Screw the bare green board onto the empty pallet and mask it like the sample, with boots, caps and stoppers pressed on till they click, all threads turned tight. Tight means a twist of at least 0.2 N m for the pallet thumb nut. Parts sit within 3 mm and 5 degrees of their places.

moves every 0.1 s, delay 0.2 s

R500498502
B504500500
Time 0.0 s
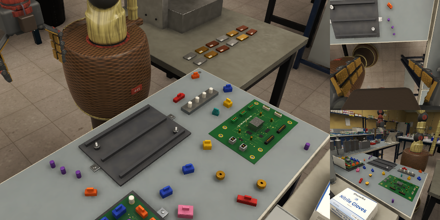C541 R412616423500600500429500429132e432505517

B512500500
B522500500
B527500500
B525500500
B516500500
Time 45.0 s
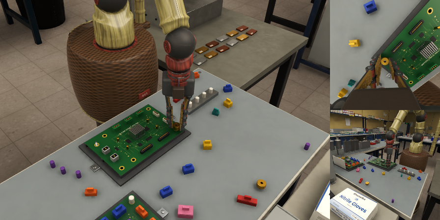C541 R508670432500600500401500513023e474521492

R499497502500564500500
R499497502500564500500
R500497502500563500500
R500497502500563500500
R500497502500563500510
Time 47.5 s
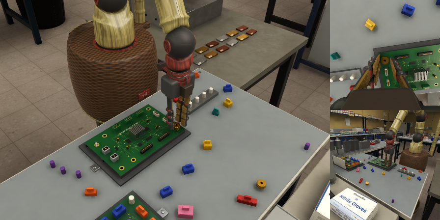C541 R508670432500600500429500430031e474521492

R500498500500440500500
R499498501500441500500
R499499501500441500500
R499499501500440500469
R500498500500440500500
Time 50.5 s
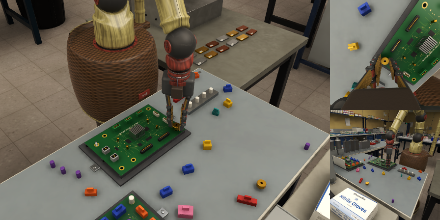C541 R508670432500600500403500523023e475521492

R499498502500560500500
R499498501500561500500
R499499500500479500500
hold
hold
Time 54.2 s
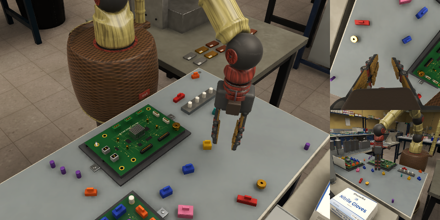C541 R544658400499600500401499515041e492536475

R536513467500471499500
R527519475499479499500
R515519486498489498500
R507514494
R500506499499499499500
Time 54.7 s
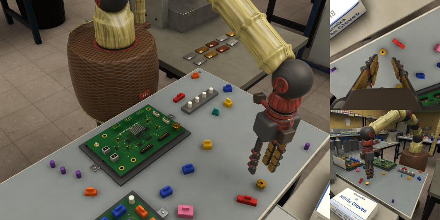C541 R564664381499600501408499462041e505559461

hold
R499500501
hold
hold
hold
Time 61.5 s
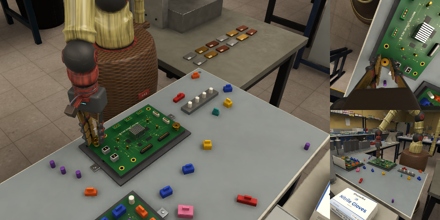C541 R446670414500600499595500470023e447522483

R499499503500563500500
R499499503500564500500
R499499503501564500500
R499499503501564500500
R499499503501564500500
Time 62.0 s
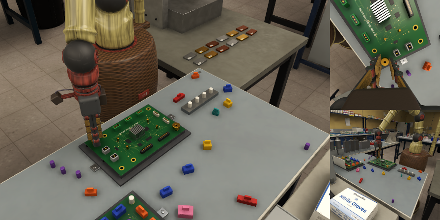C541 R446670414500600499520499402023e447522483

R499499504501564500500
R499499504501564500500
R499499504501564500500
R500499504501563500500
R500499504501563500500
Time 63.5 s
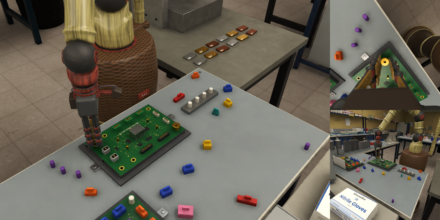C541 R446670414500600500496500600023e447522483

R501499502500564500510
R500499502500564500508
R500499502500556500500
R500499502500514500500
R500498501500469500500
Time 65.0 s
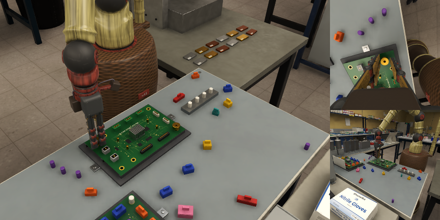C541 R446670414500600500438500579031e447522483

R500498502500437500500
R500498502500437500500
R500498501500437500500
R500498501500437500500
R500498501500437500500
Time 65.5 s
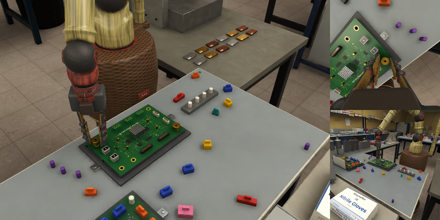C541 R446670414500600500402500481031e447522483

R500498501500437500500
R500498501500437500500
R500498502500437500500
R500498502500437500500
R500498502500437500500
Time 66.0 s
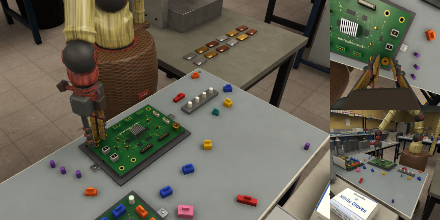C541 R446670414500600500473500404031e447522483

R500499501500437499500
R500499501500437499469
R500498501499437500500
R500498502499441500500
R500498502500462500500
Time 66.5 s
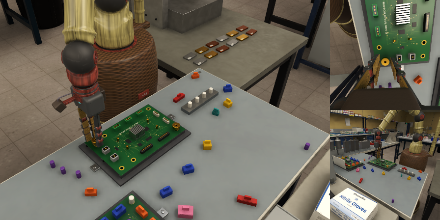C541 R446670414500600500573500432031e446522483

R500498502500484500500
hold
R499498501
hold
hold
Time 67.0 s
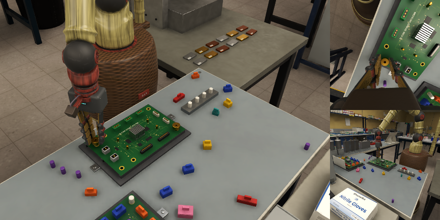C541 R446670414500600500596500472024e447522483

hold
R499498501500525500500
R499498501500549500500
R499498501500563500500
R499498501500564500500
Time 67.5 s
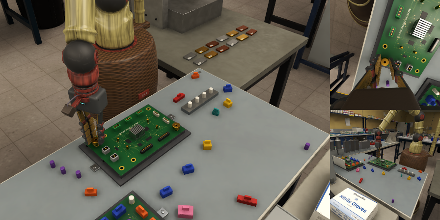C541 R446670414500600500588500452023e447522483

R498498502500564500500
R498498502500564500500
R498498502500564500500
R498498503500564501500
R498498503501564501500
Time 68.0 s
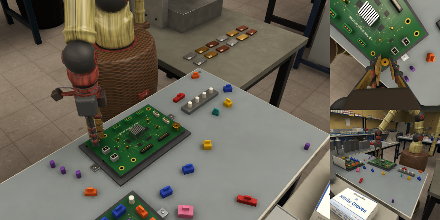C541 R446670414501600500498500400023e446522483

R499498503501564500500
R499498504500564500500
R499498504501564500500
R499498504501564500500
R500498504501564500500
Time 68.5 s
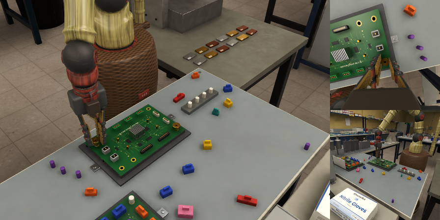C541 R446670414500600499410500457023e446522484

R500498504501564500500
R500497504501564500500
R500497504501564500500
R501497504501564500500
R501497503501564500500
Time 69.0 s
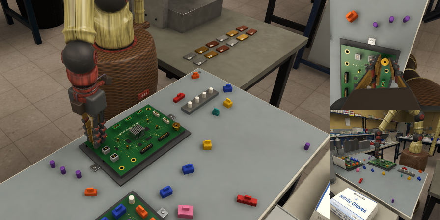C541 R446670414500600499420500561023e446522483

R501497503500564500500
R501497503500564500500
R501497502500564499500
R501497502500564499500
R501497502500564500510
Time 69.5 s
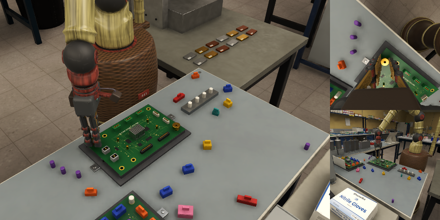C541 R446670414499600500518501598023e447522483

R501497501500564500508
R501497501500556500500
R500497501500515499500
R500497501500469499500
R500498502500443500500
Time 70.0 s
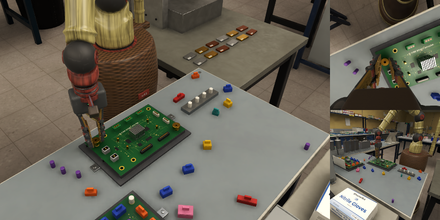C541 R446670414500600500593500536025e447522483

R500499501500437500500
R500499501500437500500
R500499501500437500500
R500498502500437500500
R500498502500437499500
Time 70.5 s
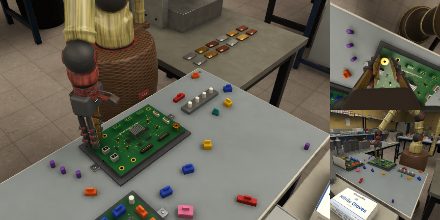C541 R446670414500600500522500598031e447522483

R500498502500437499500
R500498501500437500500
R500498501500437500500
R500498501500437500500
R499499502500437500500
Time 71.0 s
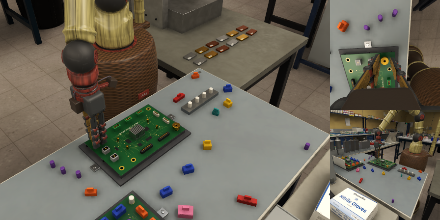C541 R446670414500600500423500564031e447522483

R500498502500437500500
R500498502500437499500
R500498501500437499500
R500499501499437500500
R500499501499437500500
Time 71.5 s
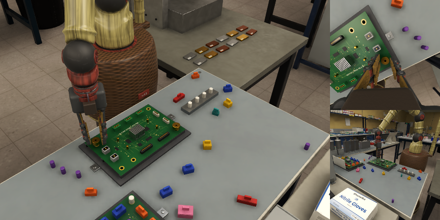C541 R446670414500600500408500460031e447522483

R500498501500437500500
R500498501500437500500
R500498501500437500500
R500498502500437500500
R500498502500437500500
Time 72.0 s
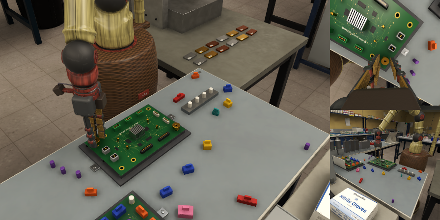C541 R446670414500600500494500400031e447522483

R500498502500437500469
R500499501500437499500
R500498501500441499500
R500498501499462500500
R500498501499484500500
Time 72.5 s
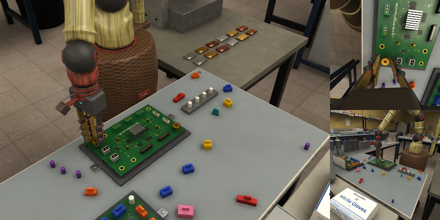C541 R446670414500600501586500450030e447522483

hold
hold
hold
hold
hold
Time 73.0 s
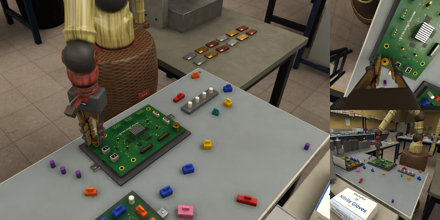C541 R446670414500600500596500471023e447522483

R499498502500524500500
R499498502500549500500
R499498502500562500500
R499498502500563500500
R499498502500564500500
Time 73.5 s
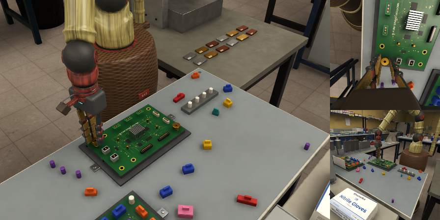C541 R446670414500600500576500435023e446522483

R499498502500564500500
R499498503500564500500
R499498503500564500500
R499498503500564500500
R500498503500563500500
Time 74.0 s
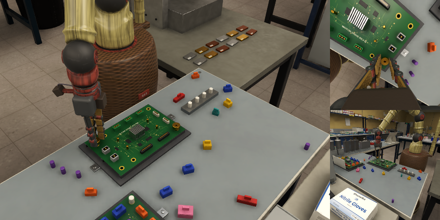C541 R446670414500600500487500401023e446522484

R500498503501563500500
R500498503501564500500
R500498503500564500500
R500498503500564500500
R500498503500563500500
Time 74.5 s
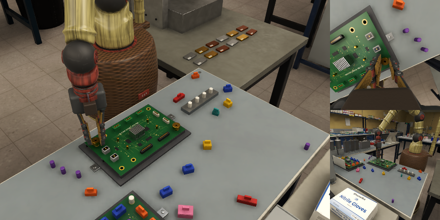C541 R446670414500600500403500478023e447522483

R500498503501563500500
R500498503501564500500
R500498503500564500500
R500498503500564500500
R500498502500564500500
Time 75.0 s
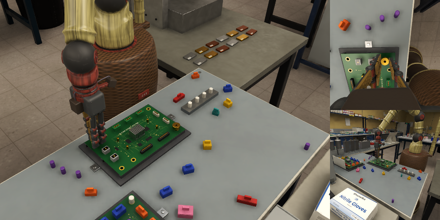C541 R446670414500600500436500577023e447522483

R500498502500564500500
R500498502500563500500
R500498502500563500500
R500498502500563500510
R500497502500563500508
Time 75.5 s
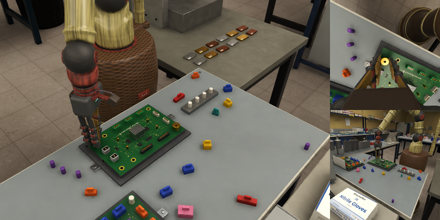C541 R446670414500600500540500592023e447522483

R500497502500555500500
R500497502500514500500
R500498502500469500500
R500499501500443500500
R500499501500437500500
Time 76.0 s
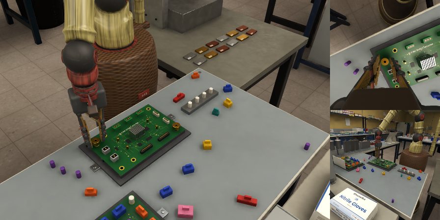C541 R446670414500600500588500547033e446522484

R500498501500437500500
R500498501500437500500
R500498501500437500500
R500498501500437500500
R500498501500437499500
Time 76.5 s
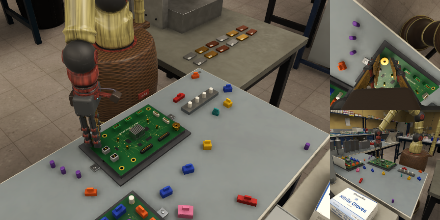C541 R446670414500600500500500600031e447522483

R500498502500437499500
R500499502500437500500
R500498502500437500500
R500498501500437500500
R500498501500437500500
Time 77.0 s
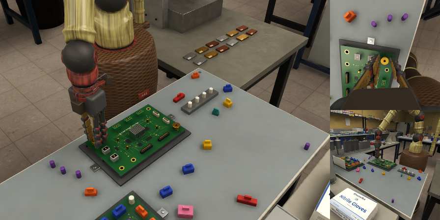C541 R446670414500600500411500545031e447522483

R500499501500437500500
R500499501500437500500
R500498501500437499500
R500498502500437499500
R500498502499437500500
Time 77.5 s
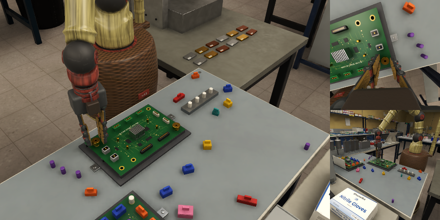C541 R446670414500600500420500441031e447522483

R500498502499437500500
R500498501500437500500
R500498501500437500500
R500499501500437500500
R500498502500437500469
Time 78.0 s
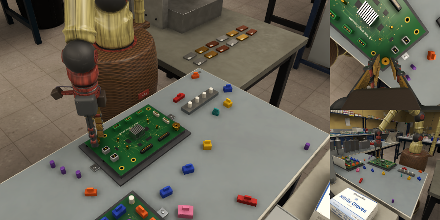C541 R446670414500600500517500401031e447522483

R500498502500437500500
R500498501500441499500
R500499501500462499500
R500499501499485500500
hold
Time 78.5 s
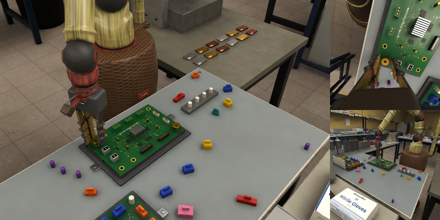C541 R446670414500600500594500466026e447522483

R499498502500500500500
hold
hold
hold
R499498502500525500500
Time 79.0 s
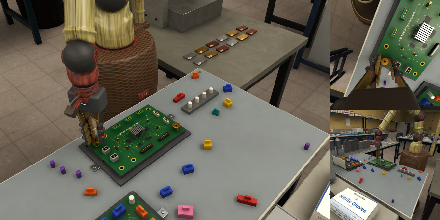C541 R446670414500600500596500471023e447522483

R499498502500549500500
R499498502500562500500
R499498502500563500500
R499498502500564500500
R499498502500564501500
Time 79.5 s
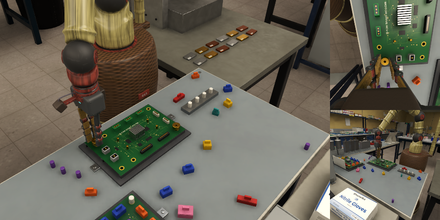C541 R446670414500600500568500427023e446522483

R499498503500564500500
R499498503500564500500
R499498503501564500500
R499498503501564500500
R499498503501564500500
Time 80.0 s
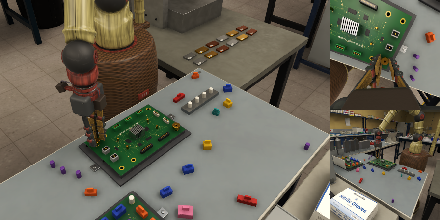C541 R446670414500600499456499410023e446522484

R500498503501564500500
R500498503501564500500
R500498503501564500500
R500498503501564500500
R500498503500564500500
